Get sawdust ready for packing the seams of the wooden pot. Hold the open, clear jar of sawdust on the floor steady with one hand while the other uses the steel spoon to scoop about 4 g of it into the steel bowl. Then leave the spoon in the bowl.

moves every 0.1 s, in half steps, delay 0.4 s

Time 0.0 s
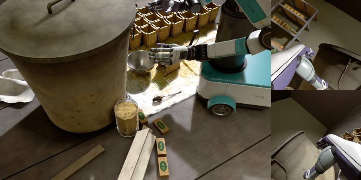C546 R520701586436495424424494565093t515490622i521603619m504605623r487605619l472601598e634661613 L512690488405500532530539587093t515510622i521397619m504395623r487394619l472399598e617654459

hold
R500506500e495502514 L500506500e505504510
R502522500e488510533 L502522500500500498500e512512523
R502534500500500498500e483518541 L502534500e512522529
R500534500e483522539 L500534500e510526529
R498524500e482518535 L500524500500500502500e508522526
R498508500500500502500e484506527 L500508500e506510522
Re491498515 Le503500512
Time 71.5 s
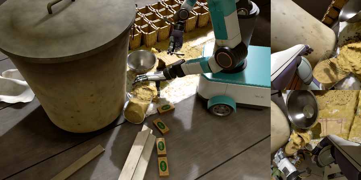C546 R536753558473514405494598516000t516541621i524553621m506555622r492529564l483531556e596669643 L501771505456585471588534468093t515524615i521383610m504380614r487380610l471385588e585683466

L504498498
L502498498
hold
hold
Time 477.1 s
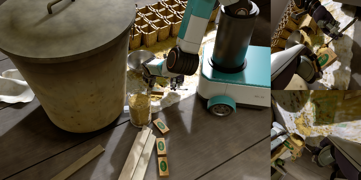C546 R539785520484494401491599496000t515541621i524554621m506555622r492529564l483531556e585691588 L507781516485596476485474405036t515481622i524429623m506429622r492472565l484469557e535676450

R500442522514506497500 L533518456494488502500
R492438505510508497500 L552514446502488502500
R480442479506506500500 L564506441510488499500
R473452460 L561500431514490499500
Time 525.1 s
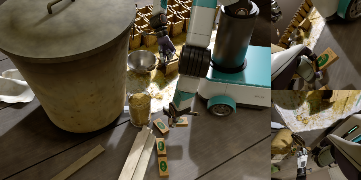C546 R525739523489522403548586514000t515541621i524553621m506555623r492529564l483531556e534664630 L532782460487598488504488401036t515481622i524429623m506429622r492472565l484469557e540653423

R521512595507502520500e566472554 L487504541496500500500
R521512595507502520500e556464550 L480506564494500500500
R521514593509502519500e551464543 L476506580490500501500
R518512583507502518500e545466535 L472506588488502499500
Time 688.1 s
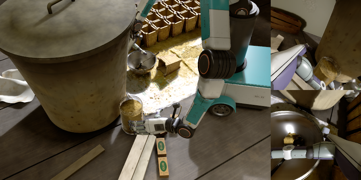C546 R488789599546588506414547480093t603482576i527640592m509653589r482641593l461619582e531669618 L498753447461543582590500543093t515532609i521375604m504374609r487374605l470380582e559658424

hold
hold
hold
R500500500
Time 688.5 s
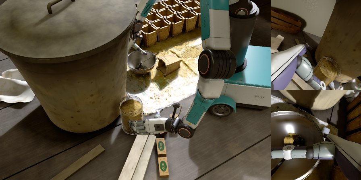C546 R488789599546588506414547480093t603482576i527640592m509653589r482641593l461619582e531669618 L498753447461543582590500543093t515532609i521375604m504374609r487374605l470380582e559658424

R500500502
hold
hold
hold
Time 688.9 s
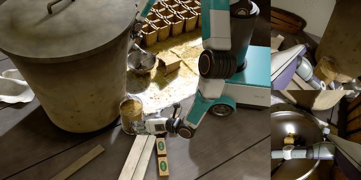C546 R488789598546588507414547480093t603482576i527640592m509653589r482641593l461619582e531669618 L499753447461543581590500544093t515532609i521375604m504374609r487374605l470380582e559658424

hold
R500498498
hold
hold
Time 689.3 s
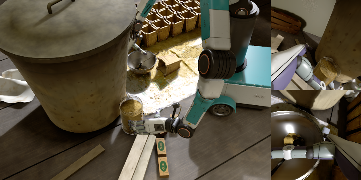C546 R488789599546588506414547480093t603482576i527640592m509653589r482641593l461619582e531670618 L498753447461543582590500543093t515532609i521375604m504374609r487374605l470380582e559659424

hold
hold
hold
R500500500
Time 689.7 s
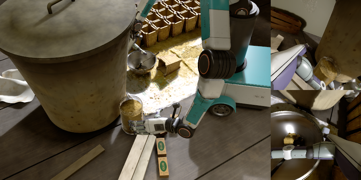C546 R488789598546588506414547480093t603482576i527640592m509653589r482641593l461619582e531669618 L498753447461543582590500543093t515532609i521375604m504374609r487374605l470380582e559658424

R500500498
hold
hold
hold
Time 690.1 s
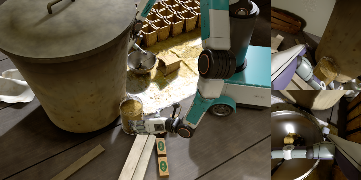C546 R488789599546588506414547480093t603482576i527640592m509653589r482641593l461619582e531669618 L498753448461543582590500543093t515532609i521375604m504374609r487374605l470380582e559658424

R500498500
R500498502
hold
R500498500
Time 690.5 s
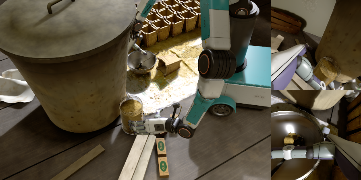C546 R488789598546588506414547480093t603482576i527640592m509653589r482641593l461619582e531670618 L498753447461543582590500543093t515532609i521375604m504374609r487374605l470380582e559658424

R502494500
R502488502
R500486502
R496486500502498498500
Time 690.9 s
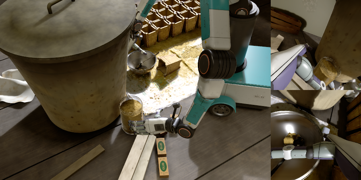C546 R488789599546588506414547480093t603482576i527640592m509653589r482641593l461619582e531669618 L498753447461543582590500543093t515532609i521375604m504374609r487374605l470380582e559658424

R492486497502494498500
R490486497504492500500
R488486499504492500500
R490488499502494498500
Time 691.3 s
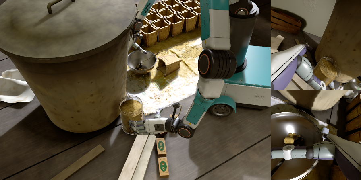C546 R488788599546588506414547480093t603482576i527640592m509653589r482641593l461619582e531668621 L498753447461543582590500543093t515532609i521375604m504374609r487374605l470380582e559658424

hold
hold
hold
hold
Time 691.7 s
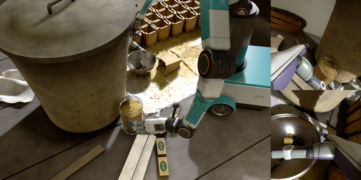C546 R486785599547588511415548477093t603482576i527640592m509653589r482641593l461619582e529666621 L498753447461543582590500543093t515532609i521375604m504374609r487374605l470380582e559658424

hold
hold
R500500504
hold
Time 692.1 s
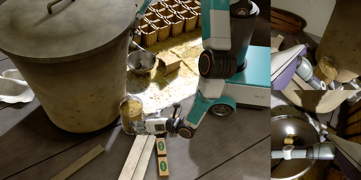C546 R485784598547587512416549475093t603482576i527640592m509653589r482641593l461619582e529666621 L499753447461543581590500544093t515532609i521375604m504374609r487374605l470380582e559658424

R498498500
hold
hold
hold
